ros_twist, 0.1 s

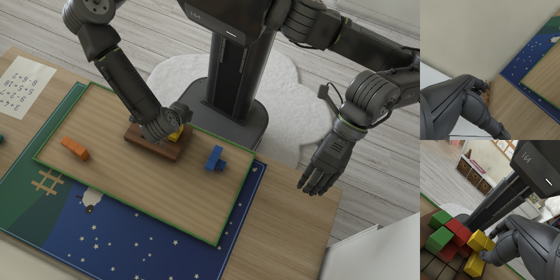R 376 32 93, -6 -1 -100, -99 -12 6, 12, tips 12 22 104, 13 55 106, 6 37 53, -8 36 47, -18 35 43. L 404 405 309, 0 0 -100, -100 0 0, 81, tips 13 10 103, 18 -89 104, 3 -90 105, -11 -90 102, -24 -88 86. Base. Camera 787 324 1006, -41 -18 -90, -52 85 7

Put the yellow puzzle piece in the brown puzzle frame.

right_twist: {linear: {x: 0.004, y: 0.000, z: -0.025}, angular: {x: 0.00, y: 0.00, z: 0.00}}
right_gripper: {position: 0.000}
right_thumb: {thumb_x: 0.000, thumb_y: 0.000, thumb_z: 0.000}
right_index: {index_x: 0.000, index_y: 0.000, index_z: 0.000}
right_middle: {middle_x: 0.000, middle_y: 0.000, middle_z: 0.000}
right_ring: {ring_x: 0.000, ring_y: 0.000, ring_z: 0.000}
right_little: {little_x: 0.000, little_y: 0.000, little_z: 0.000}
left_twist: {linear: {x: 0.000, y: 0.000, z: 0.000}, angular: {x: 0.00, y: 0.00, z: 0.00}}
left_gripper: {position: 0.081}
left_thumb: {thumb_x: 0.000, thumb_y: 0.000, thumb_z: 0.000}
left_index: {index_x: 0.000, index_y: 0.000, index_z: 0.000}
left_middle: {middle_x: 0.000, middle_y: 0.000, middle_z: 0.000}
left_ring: {ring_x: 0.000, ring_y: 0.000, ring_z: 0.000}
left_little: {little_x: 0.000, little_y: 0.000, little_z: 0.000}
cmd_vel: {linear: {x: 0.000, y: 0.000}, angular: {z: 0.00}}
